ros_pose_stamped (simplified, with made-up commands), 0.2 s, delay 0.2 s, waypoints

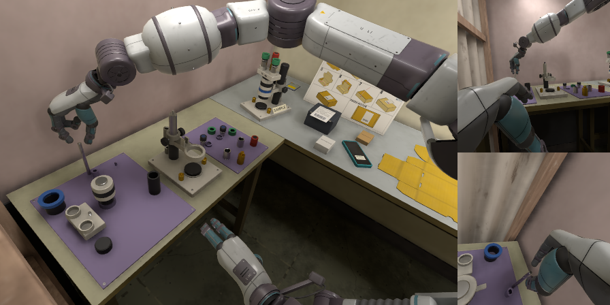R 956 -12 145, 4 2 -100, 87 49 5, 13, tips 22 34 154, 23 82 155, 8 54 93. L 458 18 30, 32 -60 -73, -89 9 -46, 119, tips 21 14 152, 30 -130 154, 6 -130 154. Base. Camera 402 366 636, 22 -72 -65, -91 -39 13
right_pose: {position: {x: 0.9558, y: -0.0118, z: 0.1450}, orientation: {x: 0.502, y: 0.864, z: 0.021, w: 0.013}}
right_gripper: {position: 0.0132}
right_thumb: {thumb_x: 0.0216, thumb_y: 0.0343, thumb_z: 0.1536}
right_index: {index_x: 0.0234, index_y: 0.0816, index_z: 0.1550}
right_middle: {middle_x: 0.0085, middle_y: 0.0542, middle_z: 0.0932}
left_pose: {position: {x: 0.4582, y: 0.0180, z: 0.0304}, orientation: {x: 0.572, y: -0.735, z: 0.359, w: 0.063}}
left_gripper: {position: 0.1190}
left_thumb: {thumb_x: 0.0214, thumb_y: 0.0135, thumb_z: 0.1519}
left_index: {index_x: 0.0299, index_y: -0.1297, index_z: 0.1536}
left_middle: {middle_x: 0.0058, middle_y: -0.1302, middle_z: 0.1545}
base: {forward: 0.0000, left: 0.0000, turn_left: 0.000}

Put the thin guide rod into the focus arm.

right_pose: {position: {x: 0.9556, y: -0.0118, z: 0.1270}, orientation: {x: 0.504, y: 0.864, z: 0.017, w: 0.012}}
right_gripper: {position: 0.0129}
right_thumb: {thumb_x: 0.0216, thumb_y: 0.0349, thumb_z: 0.1529}
right_index: {index_x: 0.0229, index_y: 0.0814, index_z: 0.1547}
right_middle: {middle_x: 0.0084, middle_y: 0.0536, middle_z: 0.0927}
left_pose: {position: {x: 0.4584, y: 0.0185, z: 0.0305}, orientation: {x: 0.572, y: -0.735, z: 0.359, w: 0.062}}
left_thumb: {thumb_x: 0.0213, thumb_y: 0.0135, thumb_z: 0.1519}
left_index: {index_x: 0.0300, index_y: -0.1296, index_z: 0.1536}
left_middle: {middle_x: 0.0058, middle_y: -0.1301, middle_z: 0.1545}
base: {forward: -0.0001, left: 0.0007, turn_left: 0.000}
